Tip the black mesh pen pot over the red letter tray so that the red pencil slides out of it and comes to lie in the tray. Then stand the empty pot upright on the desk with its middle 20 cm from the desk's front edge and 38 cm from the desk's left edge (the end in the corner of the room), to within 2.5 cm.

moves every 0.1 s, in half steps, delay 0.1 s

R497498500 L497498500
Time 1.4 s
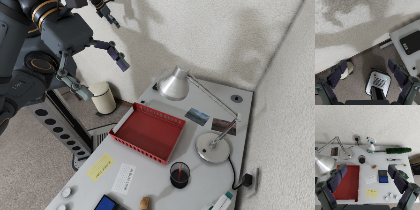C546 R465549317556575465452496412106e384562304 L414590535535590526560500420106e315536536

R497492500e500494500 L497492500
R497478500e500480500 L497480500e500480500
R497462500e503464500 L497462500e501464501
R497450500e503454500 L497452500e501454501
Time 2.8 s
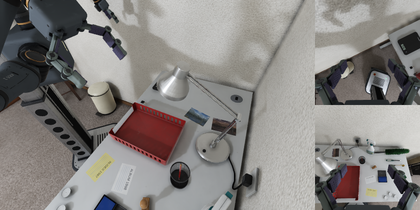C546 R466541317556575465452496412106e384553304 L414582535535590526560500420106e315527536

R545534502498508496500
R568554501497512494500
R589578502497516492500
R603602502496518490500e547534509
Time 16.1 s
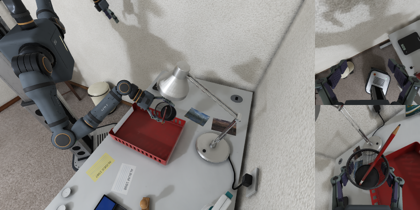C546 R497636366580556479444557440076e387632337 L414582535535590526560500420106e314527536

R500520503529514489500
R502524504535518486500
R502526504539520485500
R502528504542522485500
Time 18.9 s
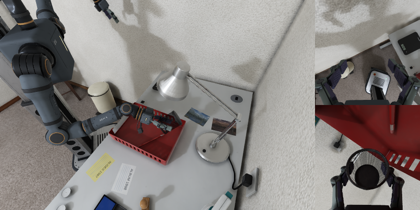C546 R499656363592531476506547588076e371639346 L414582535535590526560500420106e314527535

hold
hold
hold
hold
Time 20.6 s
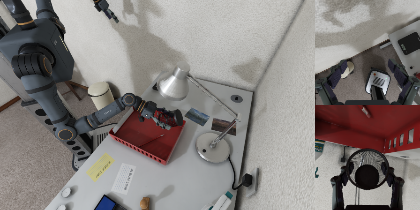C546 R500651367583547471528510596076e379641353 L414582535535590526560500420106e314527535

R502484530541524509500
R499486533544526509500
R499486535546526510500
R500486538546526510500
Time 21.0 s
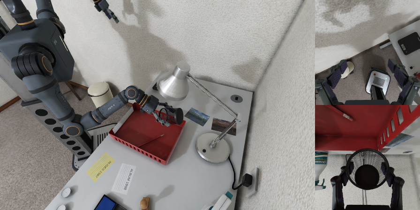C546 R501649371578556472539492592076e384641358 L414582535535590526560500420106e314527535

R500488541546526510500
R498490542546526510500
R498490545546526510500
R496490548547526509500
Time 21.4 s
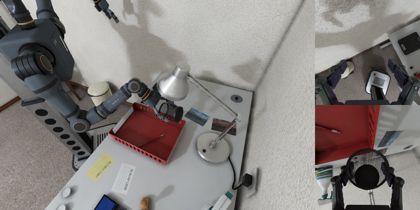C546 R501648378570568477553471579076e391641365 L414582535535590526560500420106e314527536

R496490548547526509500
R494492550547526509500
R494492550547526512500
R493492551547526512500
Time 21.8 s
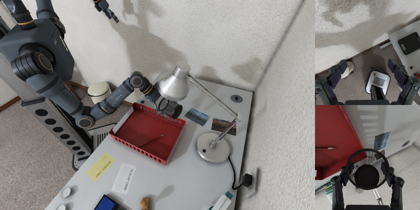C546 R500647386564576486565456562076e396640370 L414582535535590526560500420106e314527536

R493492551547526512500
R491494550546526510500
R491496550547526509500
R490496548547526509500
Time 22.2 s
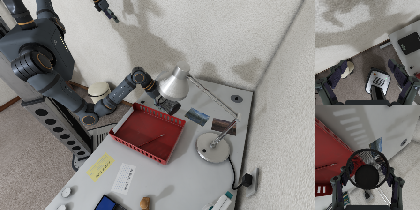C546 R500646394558581496575448540076e399639373 L414582535535590526560500420106e314527536

R490496548547526509500
R490496546546526510500
R490498546546526510500
R490500543547526512500
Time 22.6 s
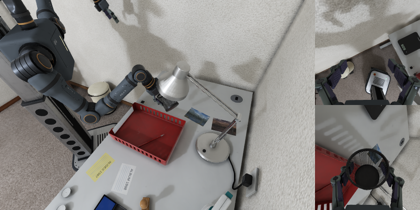C546 R498646402554583509582445515076e400638374 L414582535535590526560500420106e314527536

R490500543548526510500
R490500540548526510500
R490502537547526509500
R490504534546526510500
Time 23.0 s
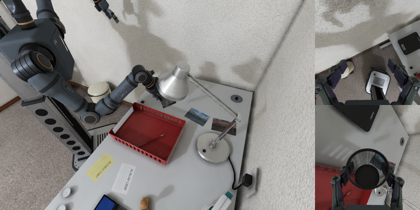C546 R497646408552582522585449489076e400638372 L414582535535590526560500420106e314527536

R490506534546526510500
R489508531546526510500
R491508527547526509500
R491510524547526509500
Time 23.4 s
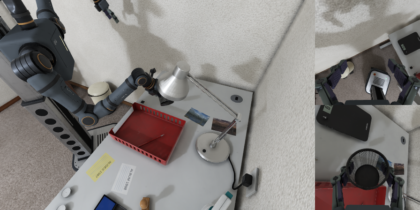C546 R496647413552579533585457469076e398639371 L414582535535590526560500420106e314527536

R492512523547526509500
R492514520547526512500
R492516517547526512500
R492520514546526510500
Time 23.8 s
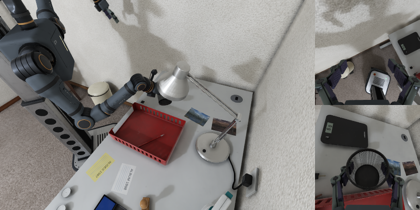C546 R495650417554571545580474446076e394640366 L414582535535590526560500420106e314527536

R493524513544524509500
R493528510540522508500
R495534509534520508500
R494540506528516505500
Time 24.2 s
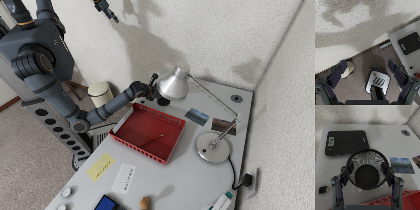C546 R494654419557563553573491432076e388641362 L414582535535590526560500420106e314527536

R494546506521512504500
R496548504514508502500
R496550502
R497544500
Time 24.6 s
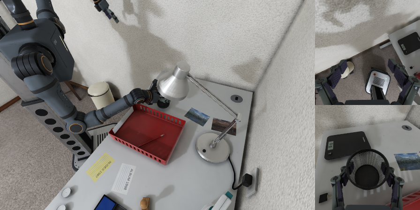C546 R494661420559559556569499428076e385642362 L414582535535590526560500420106e314527536

R497540500
R499528499
R499520499
hold
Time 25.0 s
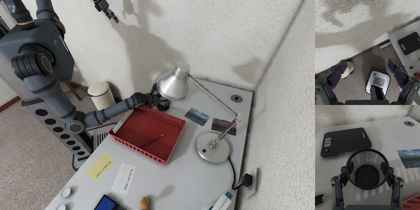C546 R494667420559558556569500428076e383643364 L414582535535590526560500420106e314527536

hold
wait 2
R499502499500500500529
hold
hold
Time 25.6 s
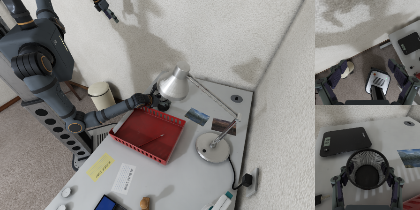C546 R494668420559558556569500428077e383643364 L414582535535590526560500420106e314527536

hold
R499498499
hold
hold
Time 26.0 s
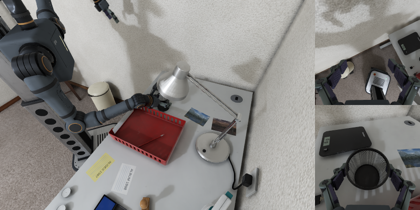C546 R494668420559558556569500428106e383643364 L414582535535590526560500420106e314527535

hold
R497496497
R488484489
R478470479
R467450468500498500500
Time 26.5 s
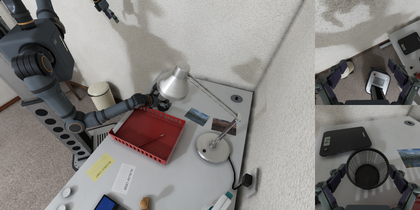C546 R494668420559558556569500428106e383643363 L414582535535590526560500420106e314527535

R458434460500494500500
R454422456500488500500
R452416454500484500500
R454414459501480501500
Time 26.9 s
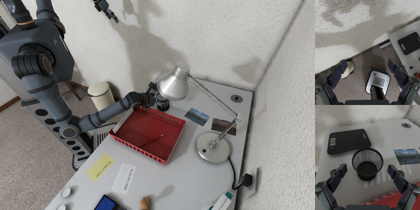C546 R487658414557558558571499430106e381639348 L414582535535590526560500420106e314527536

R457418464501478501500
R464428471501478501500
R471440478500482500500
R481460488500488500500
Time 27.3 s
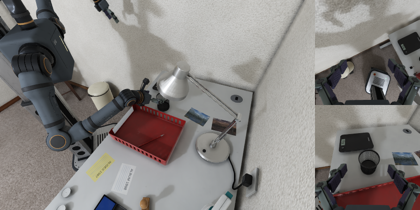C546 R482647409552558563577500437106e384630333 L414582535535590526560500420106e315527536

R489478495500492500500
R494490497
hold
hold
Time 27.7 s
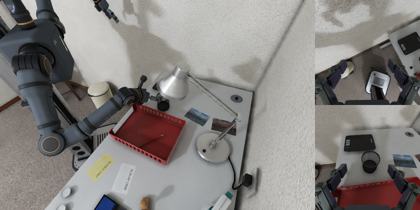C546 R479642407548558566581500441106e386623325 L414582535535590526560500420106e314527535

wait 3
R499498499
R500498497
hold
hold
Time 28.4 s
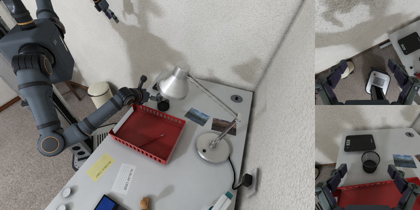C546 R479642407548558566581500441106e386622324 L414582535535590526560500420106e314527535

hold
hold
hold
hold
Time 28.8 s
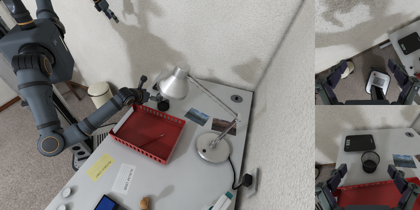C546 R480642407548558566581500441106e386622324 L414582535535590526560500420106e314527535

hold
hold
hold
hold
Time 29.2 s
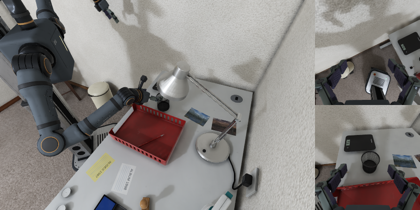C546 R480642407548558566581500441106e386622324 L414582535535590526560500420106e314527535

done
